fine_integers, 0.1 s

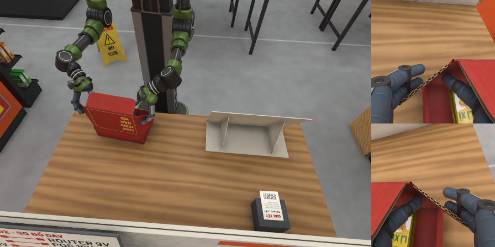R 590 -130 194, 65 20 -74, 14 -98 -15, 31, tips 0 -24 145, 12 23 146, -12 24 147. L 593 128 196, 64 -21 -73, -15 -98 15, 26, tips 0 22 145, 12 -20 146, -12 -22 146. Base. Camera 1139 430 955, -60 -10 -80, -20 98 2
59019,-13036,19383,-27626,-1119,-10405,3072,0,-2436,14547,1151,2293,14626,-1151,2399,14654,59259,12788,19643,27541,-1371,10390,2557,0,2167,14482,1152,-2030,14577,-1151,-2170,14636,0,0,0

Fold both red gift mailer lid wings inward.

58608,-12726,18868,-27678,1281,-10645,2940,0,-2349,14547,1151,2326,14634,-1151,2195,14654,58882,12571,19012,27636,1168,10670,1970,0,1776,14375,1151,-1842,14519,-1151,-1803,14549,-3,0,1
